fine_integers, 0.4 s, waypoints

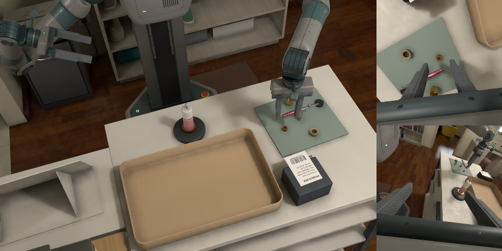R 347 -300 1155, 13 89 -44, 97 -4 22, 128. L 699 315 975, 0 0 -100, -22 -97 0, 52. Base. Camera 1557 -156 2189, -60 9 -80, 24 97 -8
34735,-30049,115504,-15124,-16756,-11793,12800,69949,31516,97464,-31210,3523,67,5203,0,0,0

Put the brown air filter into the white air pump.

34716,-30023,115515,-15125,-16758,-11790,12800,69942,31547,96111,-31200,3526,79,4026,9,-4,-1
